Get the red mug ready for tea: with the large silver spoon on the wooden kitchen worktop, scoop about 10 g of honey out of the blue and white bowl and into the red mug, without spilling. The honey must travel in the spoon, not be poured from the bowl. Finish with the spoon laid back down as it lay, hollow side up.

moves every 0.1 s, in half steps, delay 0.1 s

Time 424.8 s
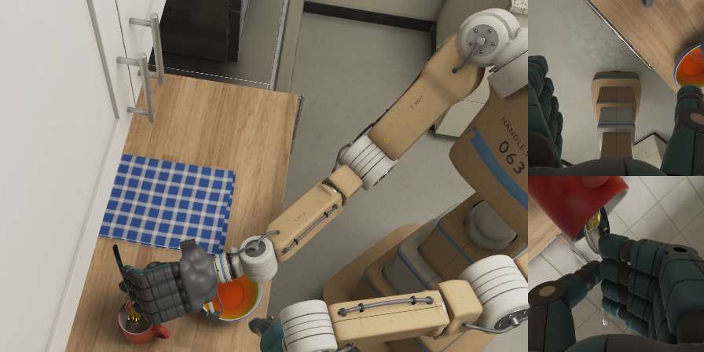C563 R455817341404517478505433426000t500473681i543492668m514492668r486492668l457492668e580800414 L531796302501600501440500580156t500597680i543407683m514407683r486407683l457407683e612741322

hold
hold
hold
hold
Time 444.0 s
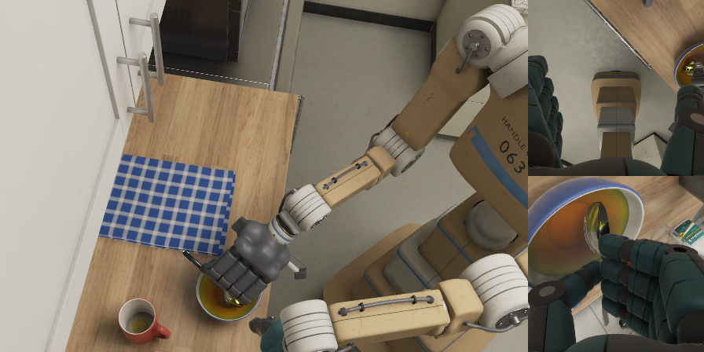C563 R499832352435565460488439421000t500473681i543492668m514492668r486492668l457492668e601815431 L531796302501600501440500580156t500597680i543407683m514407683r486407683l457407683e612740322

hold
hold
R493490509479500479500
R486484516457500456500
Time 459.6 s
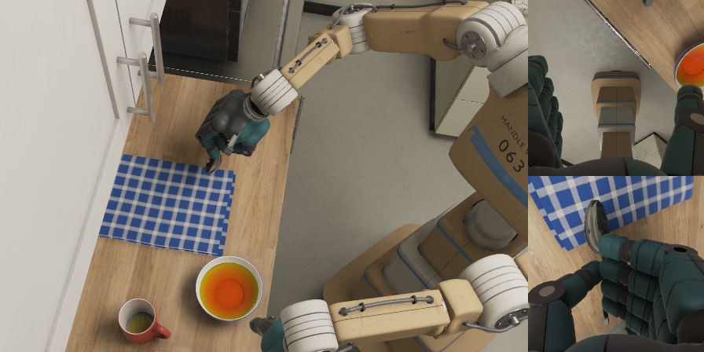C563 R499829444461591512420460544000t500473681i543492668m514492668r486492668l457492668e577782500 L532796303501600501440500580156t500597680i543407683m514407683r486407683l457407683e613741321

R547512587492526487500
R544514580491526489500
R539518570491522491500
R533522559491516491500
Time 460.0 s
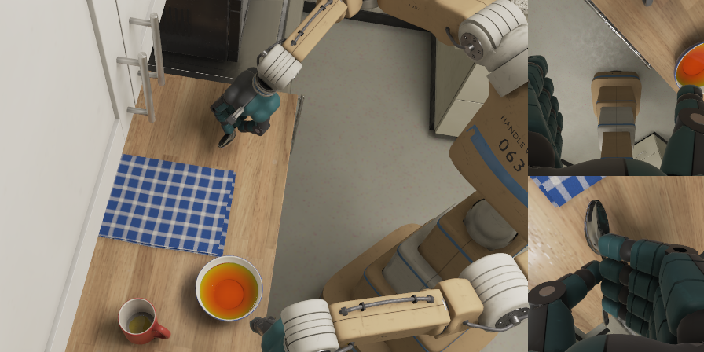C563 R507833460470594512426468560000t500473681i543492668m514492668r486492668l457492668e581767514 L532796303501600501440500580156t500597680i543407683m514407683r486407683l457407683e613741321

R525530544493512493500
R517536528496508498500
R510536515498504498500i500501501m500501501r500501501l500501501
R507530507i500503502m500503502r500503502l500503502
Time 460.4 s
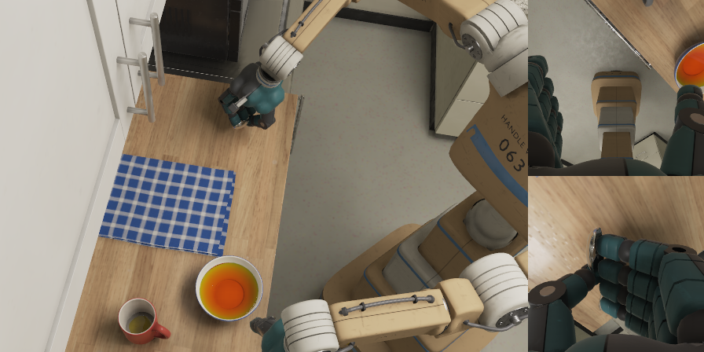C563 R512841468474596510430474567000t500473681i543490667m514490667r486490667l457490667e585759520 L532796303501600501440500580156t500597680i543407683m514407683r486407683l457407683e613741321

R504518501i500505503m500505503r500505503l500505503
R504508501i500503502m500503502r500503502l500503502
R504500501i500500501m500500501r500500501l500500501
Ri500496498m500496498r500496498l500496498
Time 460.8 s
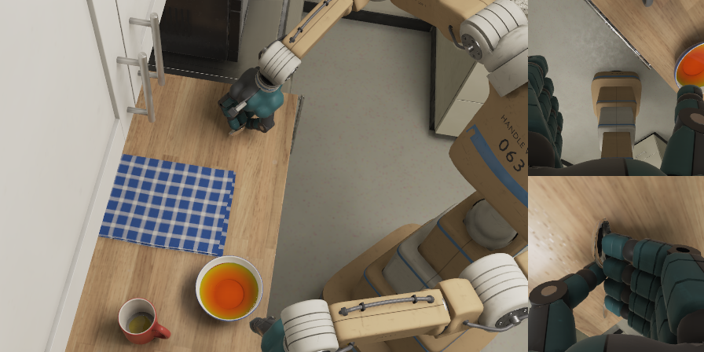C563 R512845468475596510430475567000t500477680i543496671m514496671r486496671l457496671e588766519 L532796302501600501440500580156t500597680i543407683m514407683r486407683l457407683e613741321

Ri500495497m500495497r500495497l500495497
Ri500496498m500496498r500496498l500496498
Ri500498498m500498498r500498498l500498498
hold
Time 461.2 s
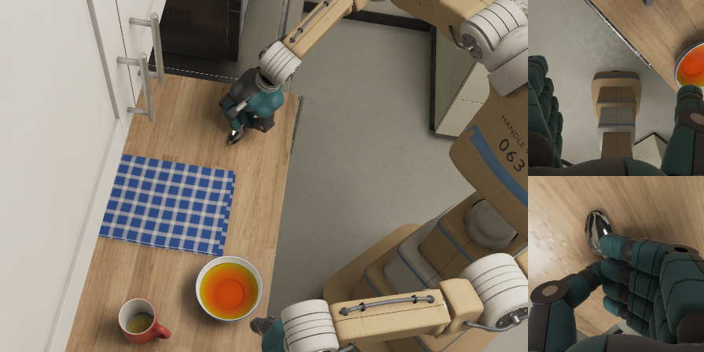C563 R512845468475596510430475567000t500479680i543493670m514493670r486493670l457493670e588766519 L532796303501600501440500580156t500597680i543407683m514407683r486407683l457407683e613741321

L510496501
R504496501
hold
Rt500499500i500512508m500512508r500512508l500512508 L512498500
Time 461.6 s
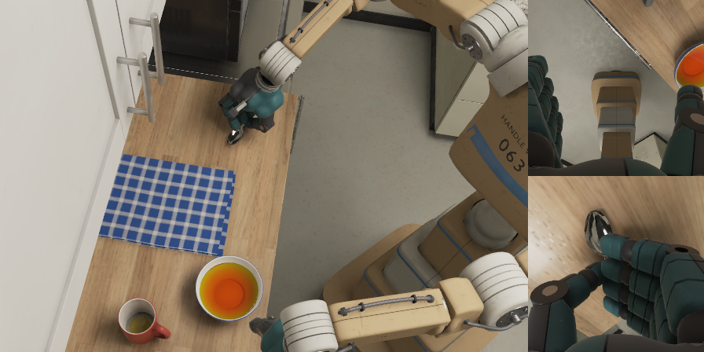C563 R512845468475596510430475567000t500479680i543493669m514493669r486493669l457493669e588766519 L532796302501600501440500580156t500597680i543407683m514407683r486407683l457407683e612740321

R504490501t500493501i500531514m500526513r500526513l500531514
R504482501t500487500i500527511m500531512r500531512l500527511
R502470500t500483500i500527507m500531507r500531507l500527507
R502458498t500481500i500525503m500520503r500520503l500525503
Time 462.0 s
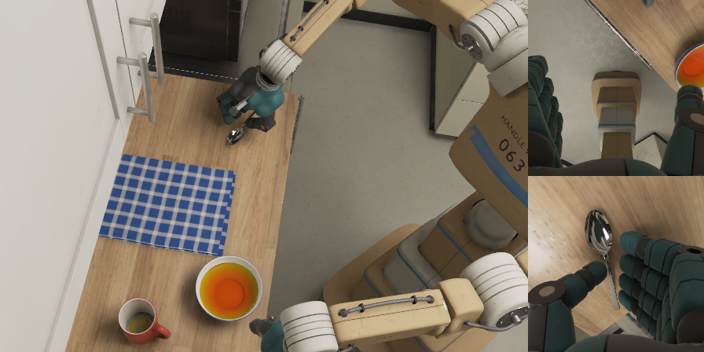C563 R512843468475596510430475567021t500472680i543519681m514519681r486519681l457519681e587764519 L532796302501600501440500580156t500597680i543407683m514407683r486407683l457407683e613740321

R499446494i500519502m500519502r500519502l500519502
R493438489
R488436482i500506500m500506500r500506500l500506500
R485438478
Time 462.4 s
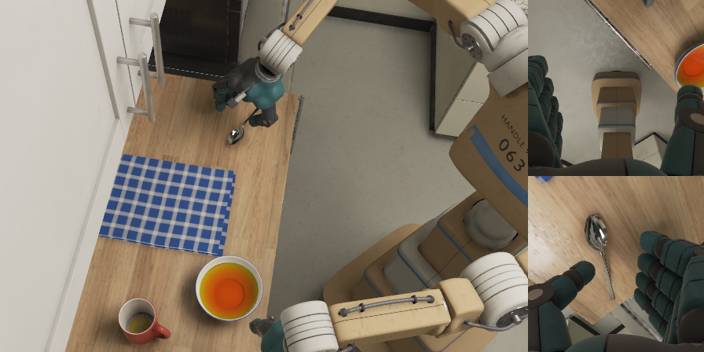C563 R511832466475596510430475567056t500458680i543540684m514540684r486540684l457540684e582752521 L532796302501600501440500580156t500597680i543407683m514407683r486407683l457407683e613740321

R485446478
R487454478
R490466485 L512496504
R495476491
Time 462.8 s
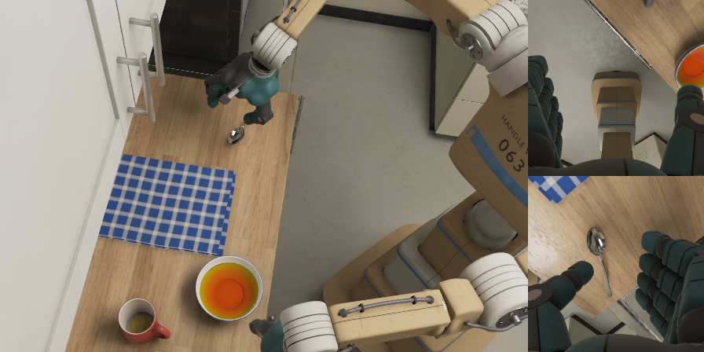C563 R506822461475596510430475567059t500456680i543541683m514541683r486541683l457541683e576747518 L532796302501600501440500580156t500597680i543407683m514407683r486407683l457407683e612740321

R501486496
hold
hold
hold
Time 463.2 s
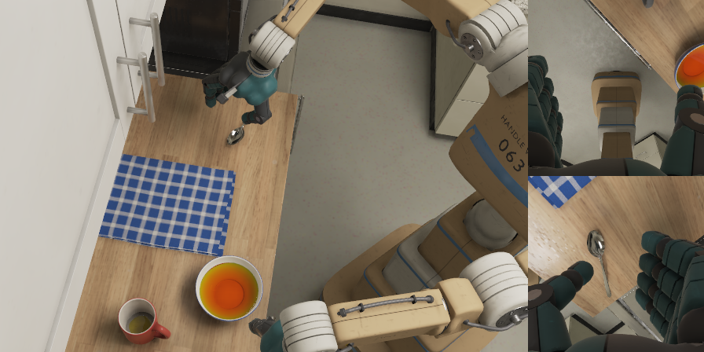C563 R506820460475596510430475567059t500456680i543541683m514541683r486541683l457541683e576747517 L531796302501600501440500580156t500597680i543407683m514407683r486407683l457407683e612740321

hold
R502494502
hold
hold
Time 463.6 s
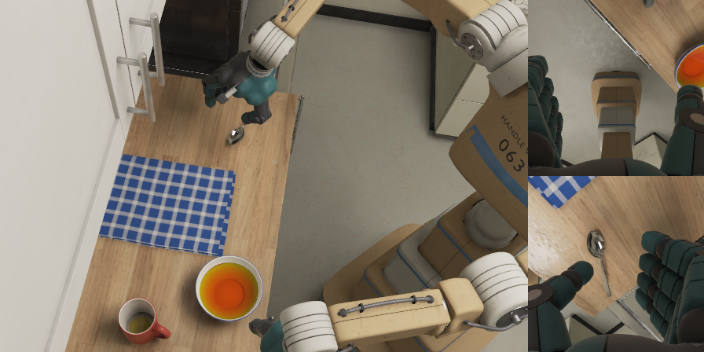C563 R505820460475596510430475567059t500456680i543541683m514541683r486541683l457541683e576747517 L531796302501600501440500580156t500597680i543407683m514407683r486407683l457407683e612740321

R506500513502500500500
R511508524502500498500
R517518542505500495500
R523526559509500493500
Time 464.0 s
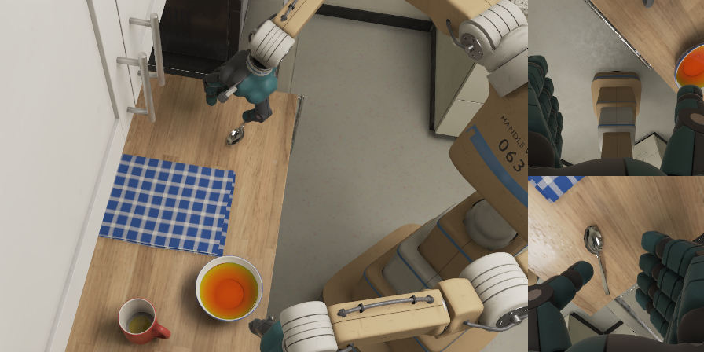C563 R506822464477597512429475566059t500456680i543541683m514541683r486541683l457541683e576746518 L531796302501600501440500580156t500597680i543407683m514407683r486407683l457407683e612739321

R527534572511500491500
R528538578511500489500
R528540578513500490500
R526542576516500488500
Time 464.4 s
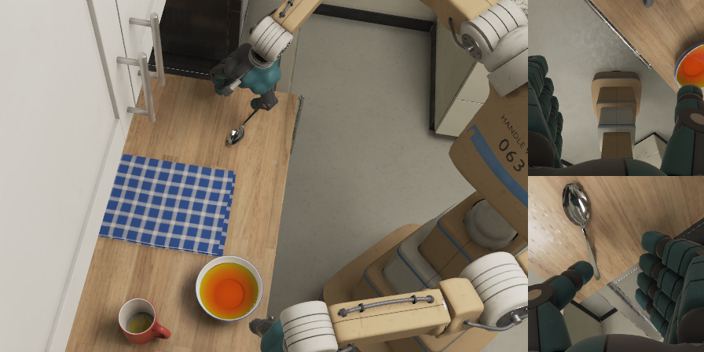C563 R512832480484597520427475564059t500456680i543541683m514541683r486541683l457541683e580743521 L532796302501600501440500580156t500597680i543407683m514407683r486407683l457407683e612740321

R524542564513502490500
R520540549509500493500
R516534532504500497500
R512526520
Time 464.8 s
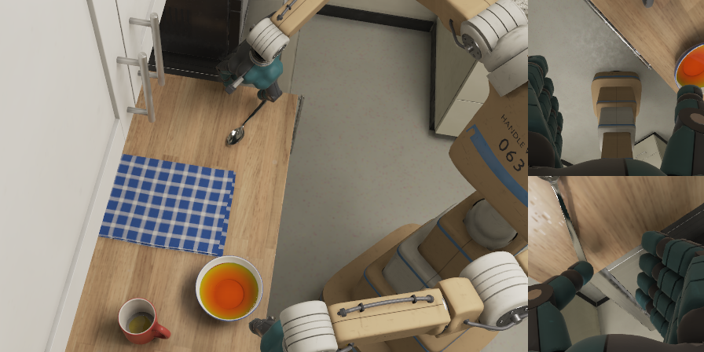C563 R516843493491596527425476562059t500456680i543541683m514541683r486541683l457541683e586752523 L531796302501600501440500580156t500597680i543407683m514407683r486407683l457407683e612739321

R507516511
R505508505
hold
R504496501
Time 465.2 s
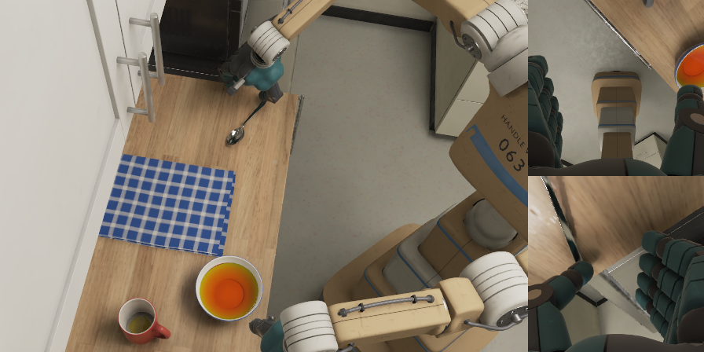C563 R517846495491596527426475562059t500456680i543541683m514541683r486541683l457541683e587755523 L532796302501600501440500580156t500597680i543407683m514407683r486407683l457407683e612739321

hold
hold
R504496501
R506500499
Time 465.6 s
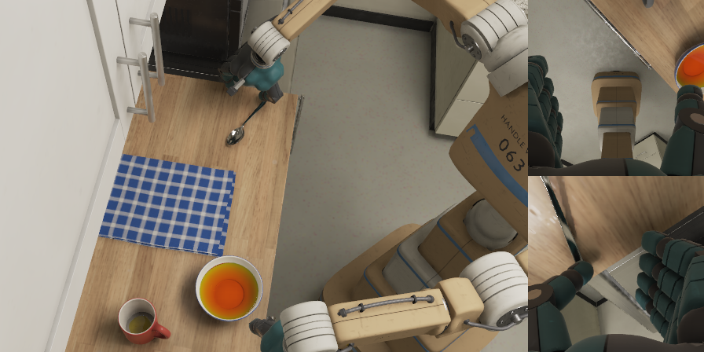C563 R517846495491596528426475562059t500456680i543541683m514541683r486541683l457541683e587755523 L532796302501600501440500580156t500597680i543407683m514407683r486407683l457407683e612739321

R508502497
R506502497
R504500499
R504500501
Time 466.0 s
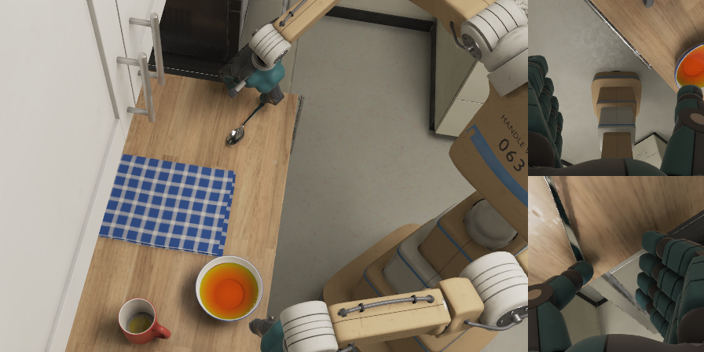C563 R518848494491596527426475562059t500456680i543541683m514541683r486541683l457541683e588758522 L532796302501600501440500580156t500597680i543407683m514407683r486407683l457407683e612739321

R504500502
R504496501
hold
Rt500498501
